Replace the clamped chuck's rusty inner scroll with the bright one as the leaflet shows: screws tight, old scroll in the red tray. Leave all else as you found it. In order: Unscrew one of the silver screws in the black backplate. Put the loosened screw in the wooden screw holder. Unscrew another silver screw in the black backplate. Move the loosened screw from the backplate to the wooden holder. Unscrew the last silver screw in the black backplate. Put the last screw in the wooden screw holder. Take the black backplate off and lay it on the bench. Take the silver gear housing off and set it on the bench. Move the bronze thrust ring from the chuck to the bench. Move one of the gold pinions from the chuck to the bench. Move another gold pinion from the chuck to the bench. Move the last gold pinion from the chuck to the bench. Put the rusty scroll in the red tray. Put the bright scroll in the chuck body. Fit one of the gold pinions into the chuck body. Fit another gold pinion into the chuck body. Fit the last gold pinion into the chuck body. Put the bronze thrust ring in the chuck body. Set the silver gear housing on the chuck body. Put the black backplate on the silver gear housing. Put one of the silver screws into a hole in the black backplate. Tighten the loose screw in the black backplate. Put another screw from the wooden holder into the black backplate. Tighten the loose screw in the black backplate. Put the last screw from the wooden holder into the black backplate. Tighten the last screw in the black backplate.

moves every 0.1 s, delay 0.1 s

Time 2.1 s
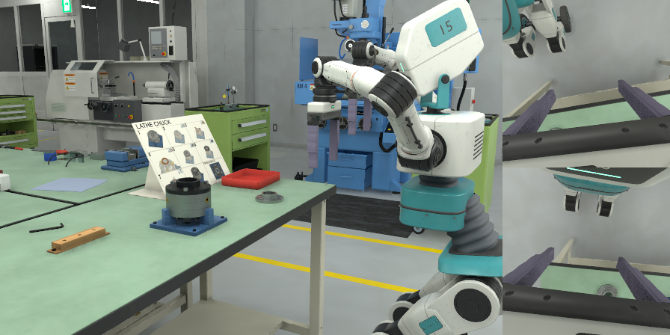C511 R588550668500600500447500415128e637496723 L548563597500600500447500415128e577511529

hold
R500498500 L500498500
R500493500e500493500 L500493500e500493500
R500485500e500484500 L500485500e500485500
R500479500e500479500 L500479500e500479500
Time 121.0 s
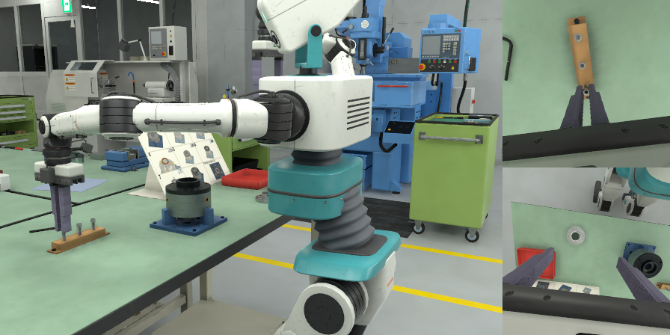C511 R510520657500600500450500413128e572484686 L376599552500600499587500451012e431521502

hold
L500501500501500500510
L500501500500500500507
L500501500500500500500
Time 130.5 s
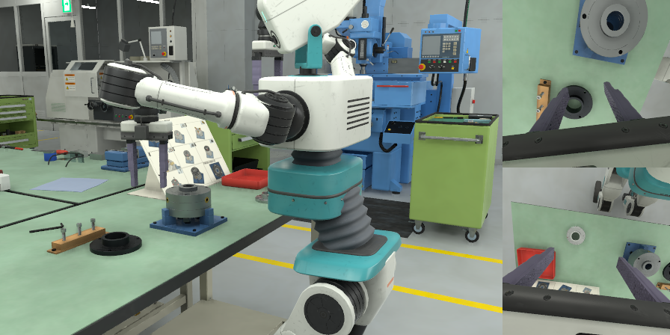C511 R510520657500600500450500413128e572484686 L430574578499600499598500482072e433504501

L538500544500503499500e501491545
L535500540501503499500
L531501535501503500500
L522507524501502500500
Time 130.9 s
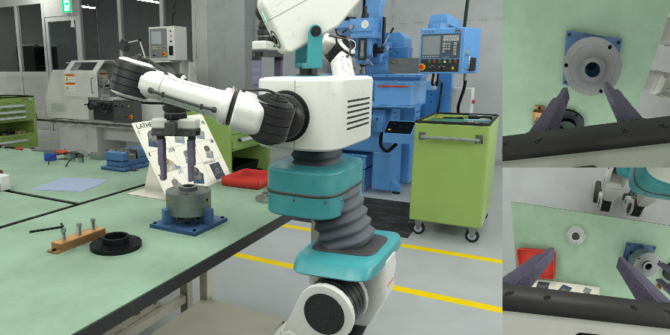C511 R510520657500600500450500413128e572484686 L446574597500600499597500477072e433501521

L512513514
L504510505
hold
L500500500
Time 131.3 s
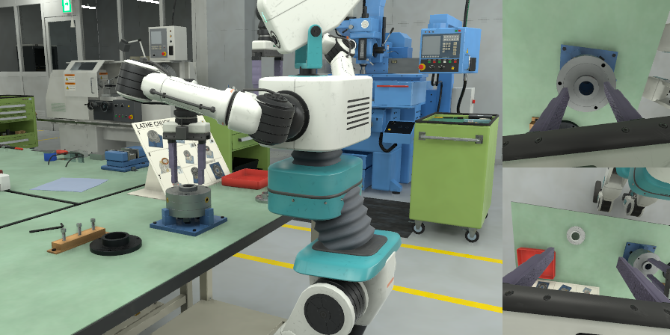C511 R510520657500600500450500413128e572484686 L451578602500600500597500476072e434503529

hold
L500501500
L500507500
L500512500
L500511501
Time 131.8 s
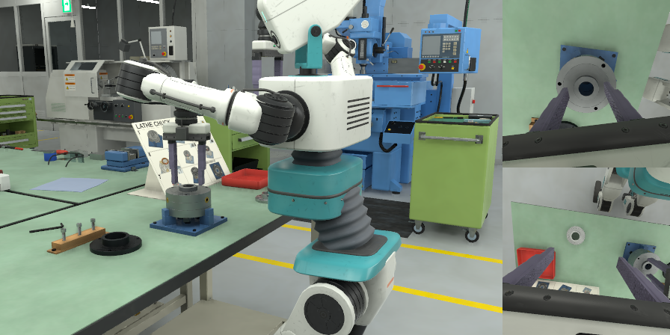C511 R510520657500600500450500413128e572484686 L451579602500600500597500476072e434503529

L500506501
hold
hold
L500500500500500500460
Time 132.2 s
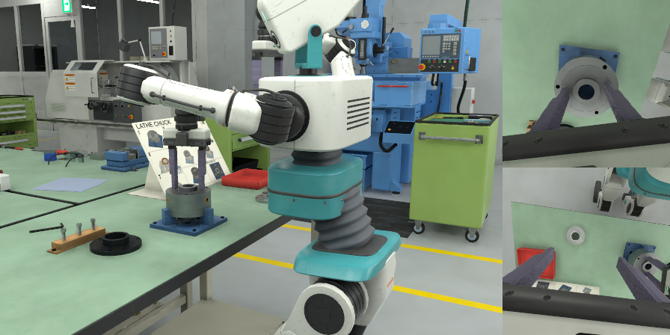C511 R510520657500600500450500413128e572484686 L451583602500600500597500476072e434505530

L500500500500500500460
L500501500500500500460
hold
L500500500500500500460
L500500500500500500490
L500500500500500500490
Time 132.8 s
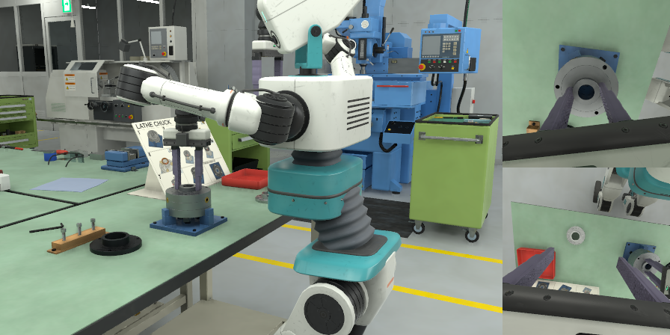C511 R510520657500600500450500413128e572484686 L451583602500600500597500476052e434505530

L500500500500500500490
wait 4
L500491500
L500483498
L499477490
L498477479
L496480461
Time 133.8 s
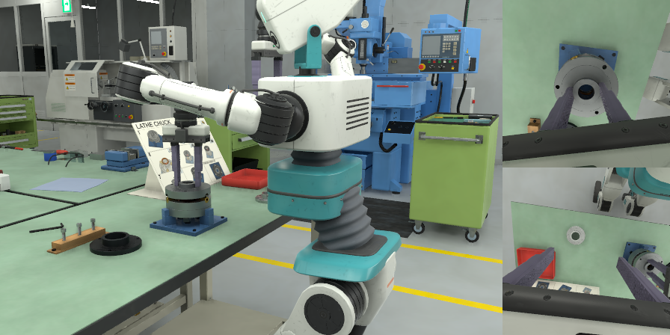C511 R510520657500600500450500413128e572484686 L450579600500600500597500476052e434503528

L494487448e499495447
L494493440e502500440
L495496438e507503438
L494496438e512508437
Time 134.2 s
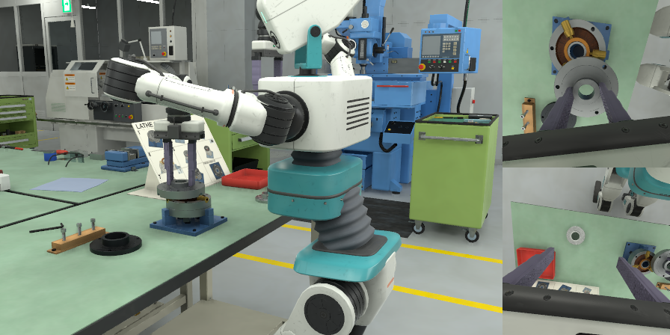C511 R510520657500600500450500413128e572484686 L448575579500600500597500476052e433502506

L494499440e517512438
L495513447e519516447
L496529458e517521459
L498541476e508522480
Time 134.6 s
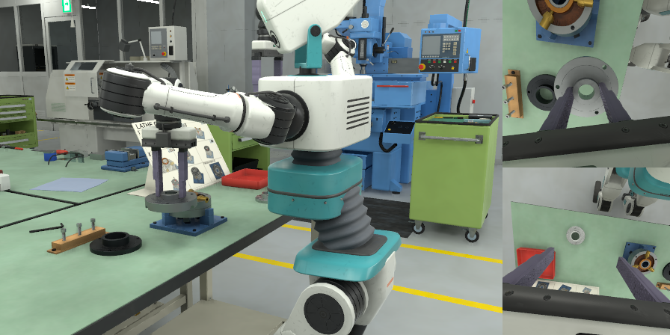C511 R510520657500600500450500413128e572484686 L446578554499600501597501476052e440508479

L499544491e500517498
L501538499e497510503
L501527501
L500513501
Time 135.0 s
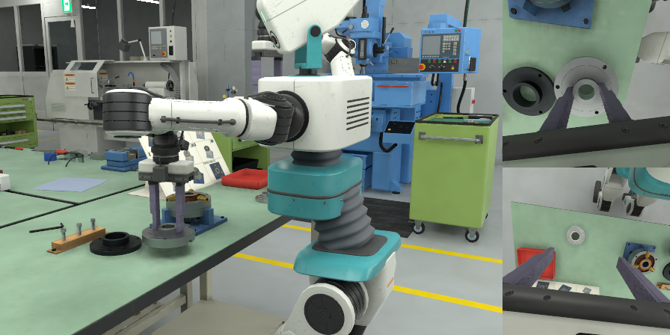C511 R510520657500600500450500413128e572484686 L445598547500600500597500476052e442516474

L501505500
L500500500
L501503500500501500512
hold
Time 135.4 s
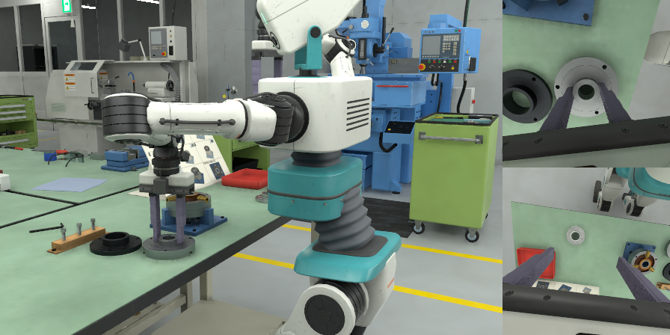C511 R510520657500600500450500413128e572484686 L445604547500600500597500476052e441518475

hold
hold
hold
hold
hold
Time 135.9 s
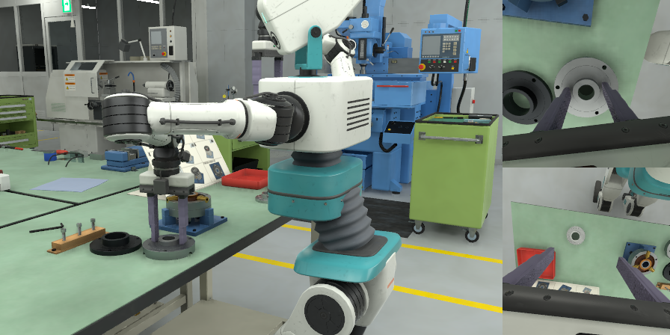C511 R510520657500600500450500413128e572484686 L445604548500600500597500475064e441518475

L500492500
L500481500500499500503
L500467500
L501458504500498500500
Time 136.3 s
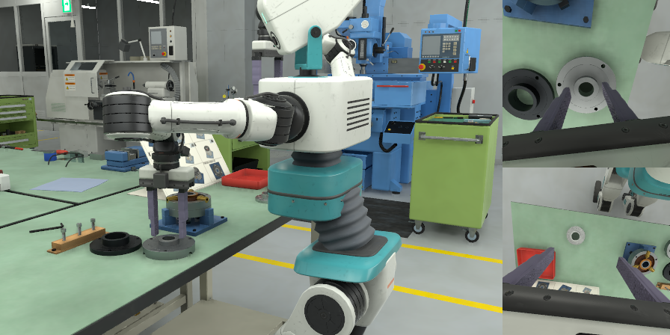C511 R510520657500600500450500413128e572484686 L445598548500600500597500476064e442517474

L502457520499496500500
L504463538499493499500e483474540
L505478553499492499500
L506492561500493500500
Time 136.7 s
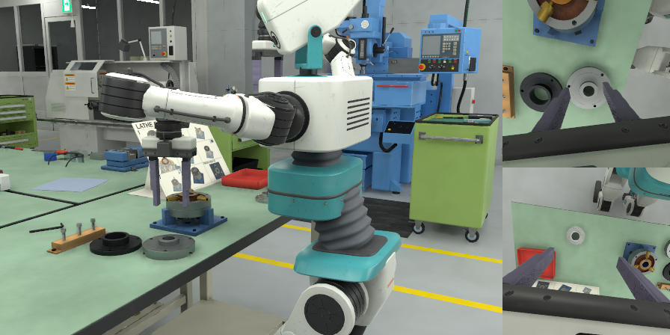C511 R510519657500600500450500413128e572484686 L446581559500600500599500484067e439509482

L507500564500493500500
L506501565501492500500
L506501562501493500500e499495562
L506502556501494501500
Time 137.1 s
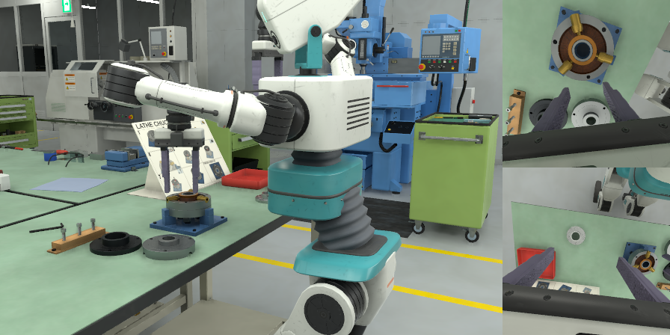C511 R510520657500600500450500413128e572484686 L449580587500600498600499495067e432504511

L504508540501495501500
L502513523502496500500
L499510510
hold
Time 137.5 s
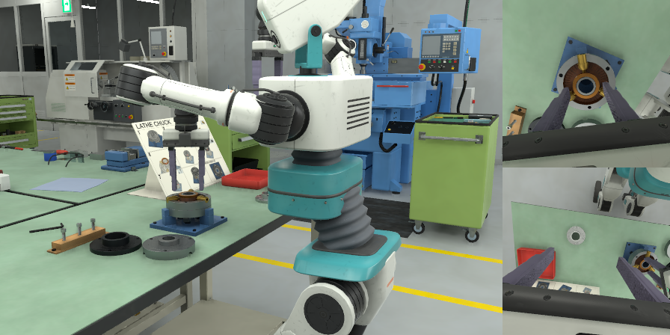C511 R510520657500600500450500413128e572484686 L451584602500600499600500502067e434505529

hold
L500500500
L500501500
L500505500
L500508500
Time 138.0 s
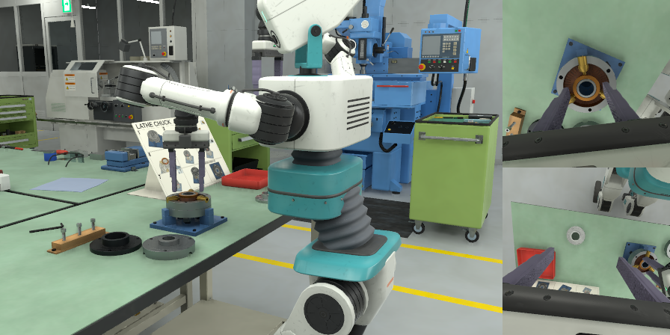C511 R510520657500600500450500413128e572484686 L450584602500600500600500502067e434505530

L500507501
L500504501
hold
hold
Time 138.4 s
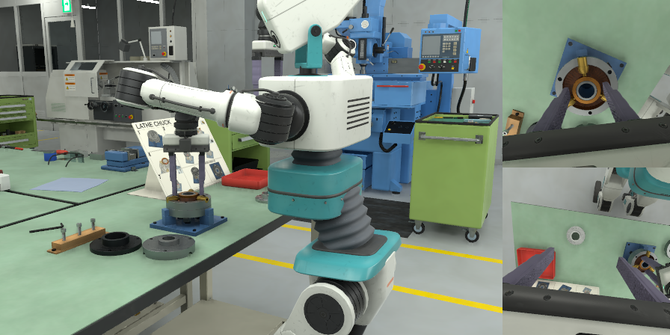C511 R510520657500600500450500413128e572484686 L450587602500600500600500502067e433507530

L500500500500500500460
L500500500500500500460
L500501500500500500460
hold
L500501500500500500490
L500501500499500500490
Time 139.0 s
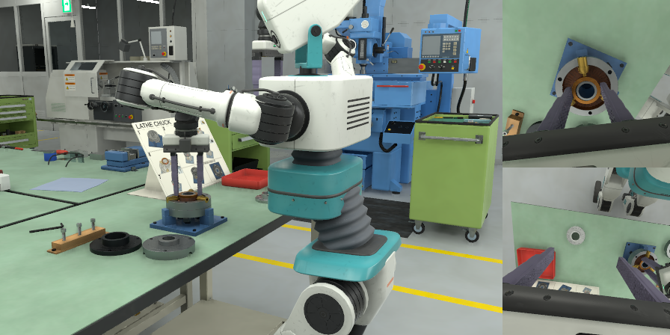C511 R510520657500600500450500413128e572484686 L450587602500600500600500502057e433507530

L500501500500500500490
L500501500500500500500
hold
hold
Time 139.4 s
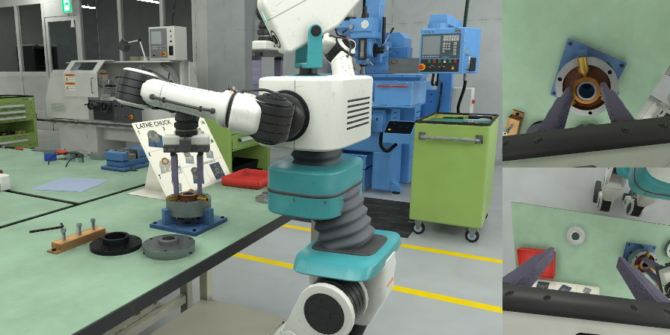C511 R510520657500600500450500413128e572484686 L450587602500600500600500502057e433507530

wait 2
L500494500
L499487499
L492483499
L482484499
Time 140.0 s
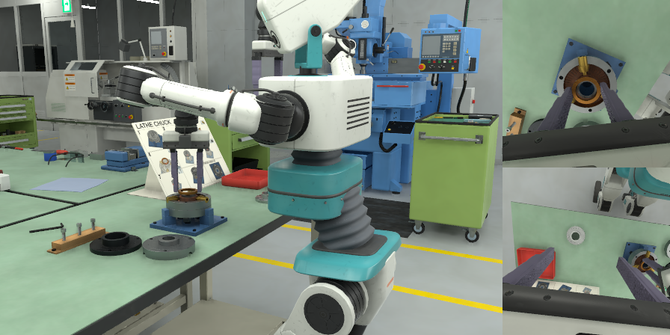C511 R510520657500600500450500413128e572484686 L449583602500600500600500502057e434505529

L467490500
L454497499
L446501498
L444501498
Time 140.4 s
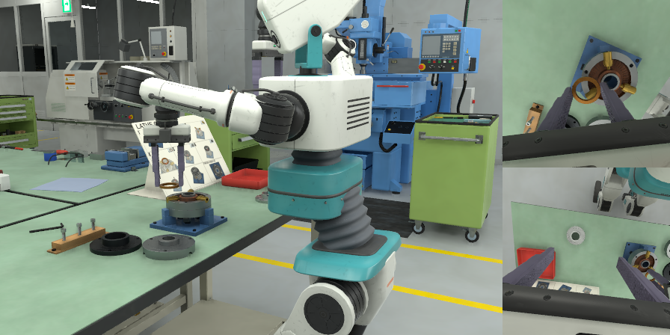C511 R510520657500600500450500413128e572484686 L434580602501600499600499502057e433506527

L444502499
L447507499
L457522499
L470538499
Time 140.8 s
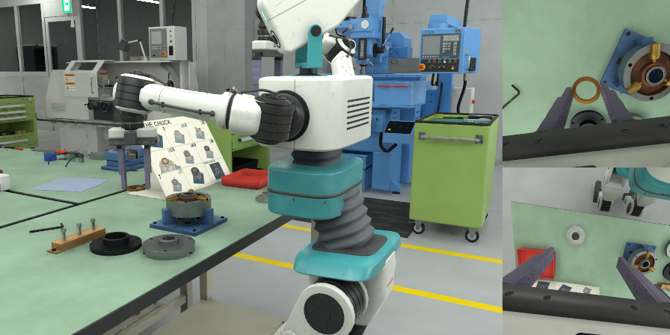C511 R510520657500600500450500413128e572484686 L410583601501600499600499502057e433510529

L484546500
L495545501e500518505
L500537501
L501527501
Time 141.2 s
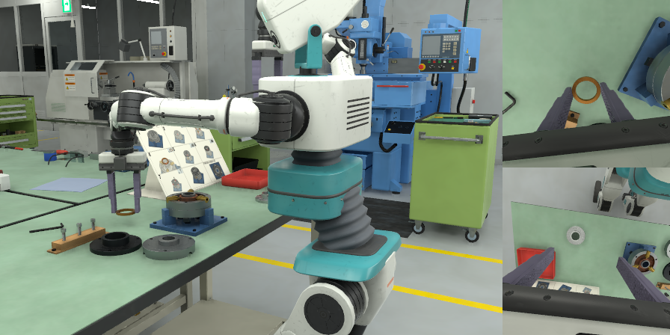C511 R510520657500600500450500413128e572484686 L404602600500600499600500502057e432519533

L500517500
L501510500
L500505500
L500503500500500500510
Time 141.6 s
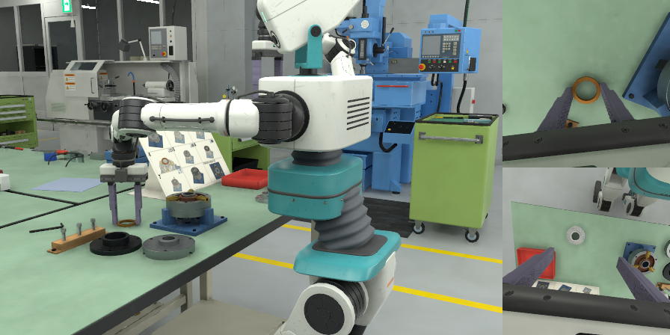C511 R510520657500600500450500413128e572484686 L405609601500600499600500502057e433523533

L500501500500500500507
hold
hold
hold
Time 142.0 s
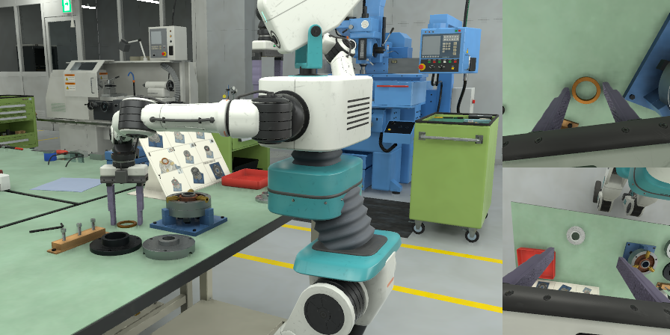C511 R510520657500600500450500413128e572484686 L405609601500600499600500502067e433524534

hold
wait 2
L500492500
L500482500
L500468500
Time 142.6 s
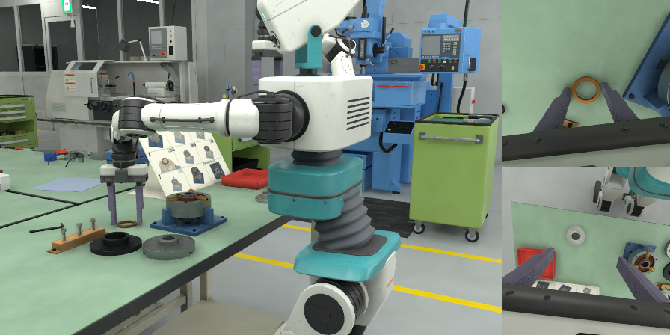C511 R510520657500600500450500413128e572484686 L405608601500600499600500502064e432523533

L502457500500500500466
L510449504
L521449508
L538465514
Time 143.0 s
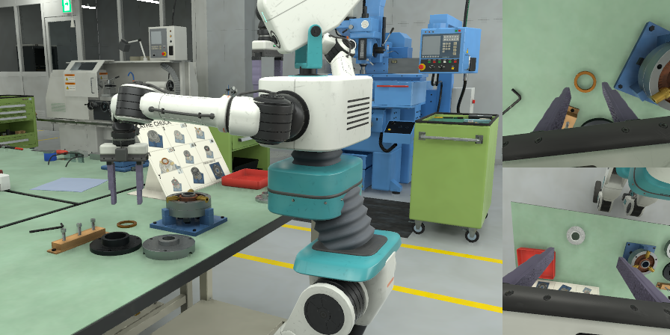C511 R510520657500600500450500413128e572484686 L406590601499600500600501502064e432514531

L552484519
L559496522
L560499522
L558500521e508493520
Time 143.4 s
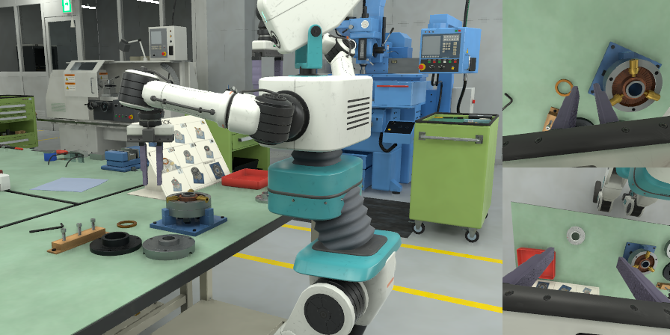C511 R510520657500600500450500413128e572484686 L427580609499600500600501502030e434508534

L552502519e509494522
L536509513e507499518
L520513508e503505510
L508510503
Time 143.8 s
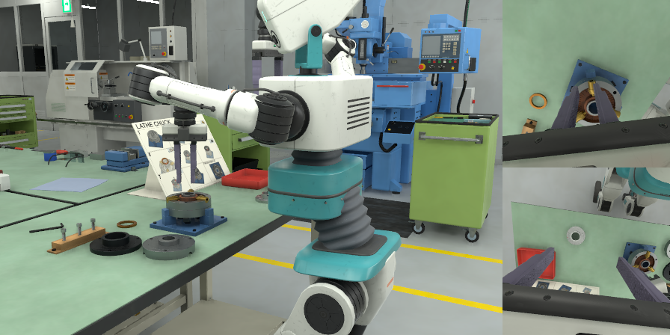C511 R510520657500600500450500413128e572484686 L448582617499600499600501502030e438505543

L502504501
hold
hold
L500506500
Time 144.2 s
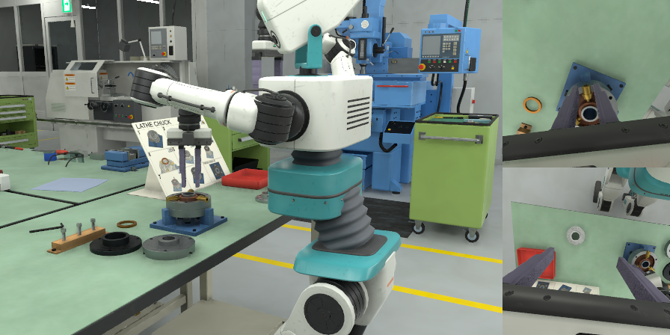C511 R510520657500600500450500413128e572484686 L450585617500600499600500502030e438507544

L500511500
L500510500
L500505500500500500470
L500503500
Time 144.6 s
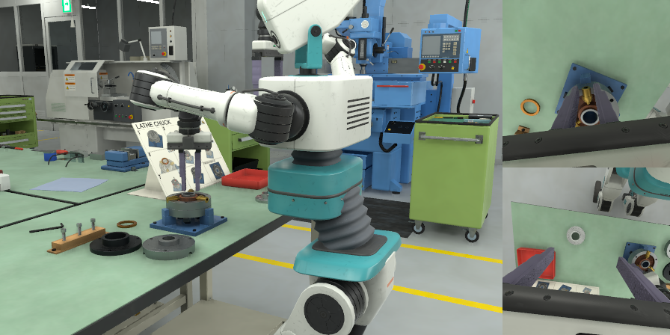C511 R510520657500600500450500413128e572484686 L450588618500600500600500502030e438509545

hold
L499501500
hold
hold
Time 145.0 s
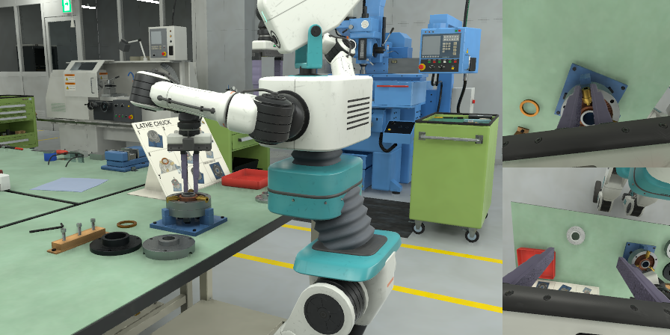C511 R510520657500600500450500413128e572484686 L450589618500600500600500502017e438509545

hold
hold
L500492500
L499482499
L496477492499500500500
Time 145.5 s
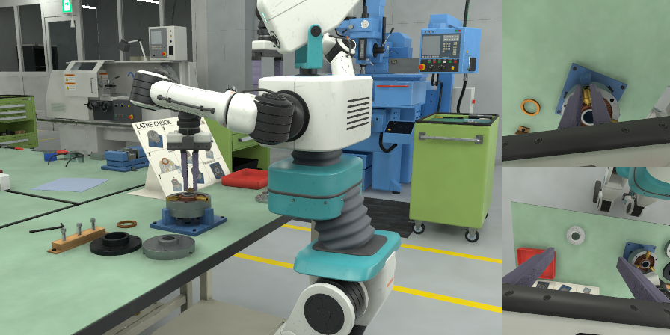C511 R510520657500600500450500413128e572484686 L450586618500600500600500502017e438508545

L493478481
L486486464498500500500
L479495448496500500500
L476500440495500499500
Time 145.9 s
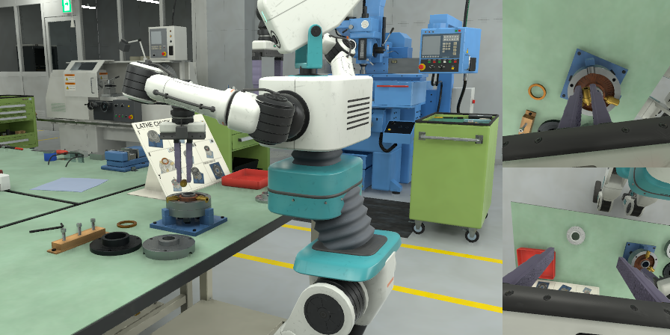C511 R510520657500600500450500413128e572484686 L445579606499600498600501502017e436504536

L475503439496500499500e493500448
L477514444496500500500e496504454
L481527452495500500500e497512465
L489543471495500500500e497518485
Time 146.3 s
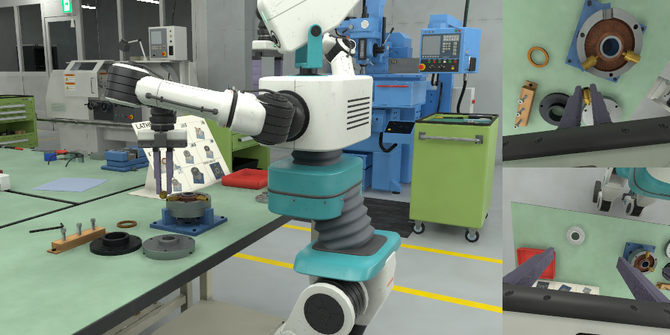C511 R510519657500600500450500413128e572484686 L435583581500600492600500502017e432505514

L495551489496500500500
L499546497
L500534500
L500520500
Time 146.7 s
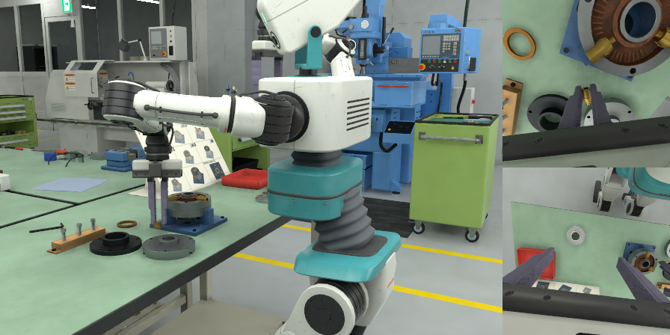C511 R510520657500600500450500413128e572484686 L433603575500599487600500502017e431513512

L500510500
L500504500
L500502500500500500510
L500501500500500500508
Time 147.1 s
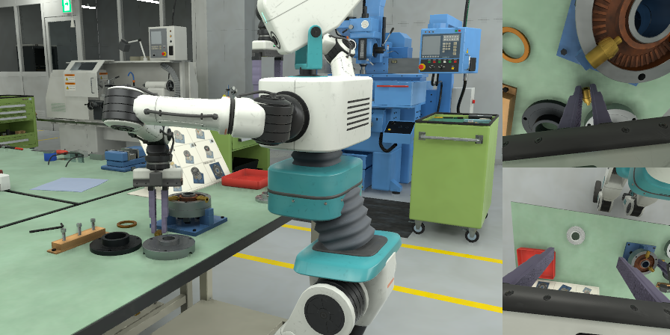C511 R510520657500600500450500413128e572484686 L433607575500599488600500502017e430517512

hold
hold
hold
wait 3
L500493500
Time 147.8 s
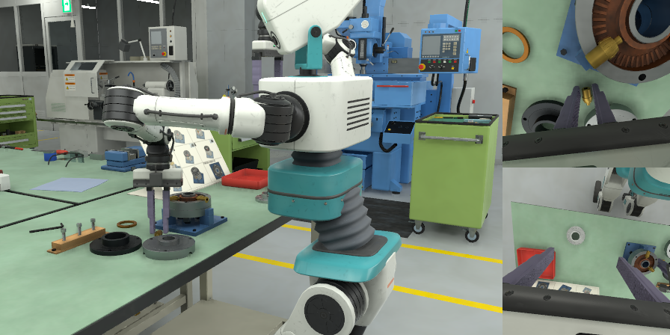C511 R510520657500600500450500413128e572484686 L433607575500599488600500502025e430517512

L500485500
L500475500
L500466501500503500505
L500461502501516498500
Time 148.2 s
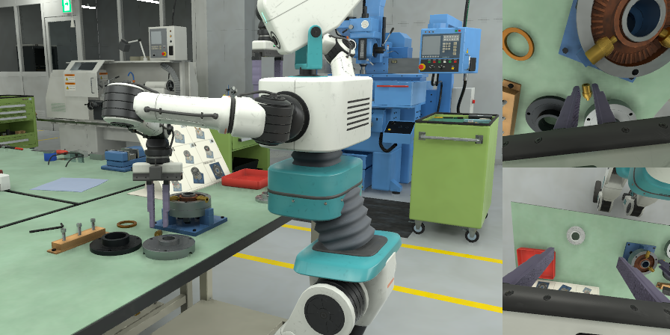C511 R510520657500600500450500413128e572484686 L433601576500599488600500502025e431514511

L501461505502531497500e503482495
L503465515503538497500
L506472525503540497500
L507485534504540497500
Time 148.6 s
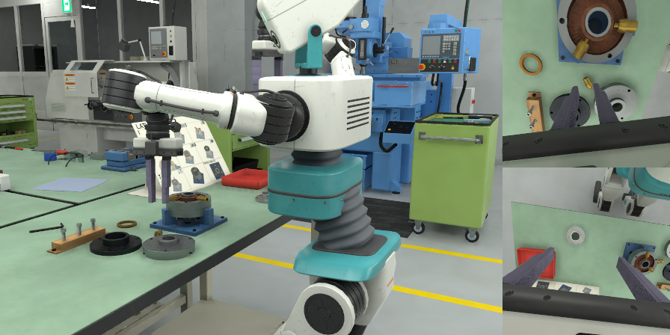C511 R510519657500600500450500413128e572484686 L434584579499600492593498463030e432507510

L508497537505538498500
L506508528504531499500
L503513516503522499500
L501510507502512499500
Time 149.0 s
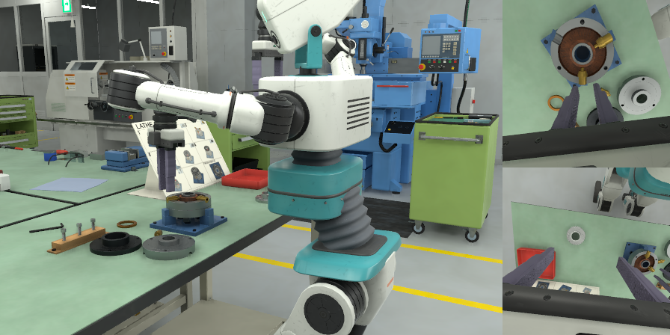C511 R510520657500600500450500413128e572484686 L437582593499600498560499420030e432508519

hold
hold
hold
L500506500
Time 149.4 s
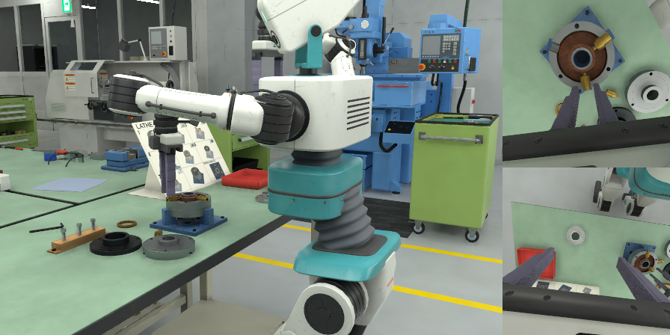C511 R510520657500600500450500413128e572484686 L437584594500600500551500414030e431510520

L501512500
L501511500
L500505500500500500470
L500503499
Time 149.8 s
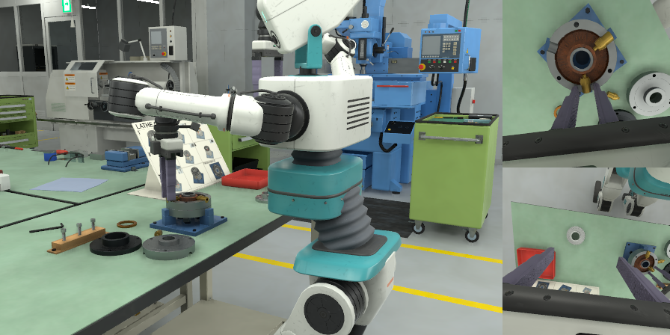C511 R510520657500600500450500413128e572484686 L437588594500600500551500414030e431512520

hold
L500501500
hold
hold
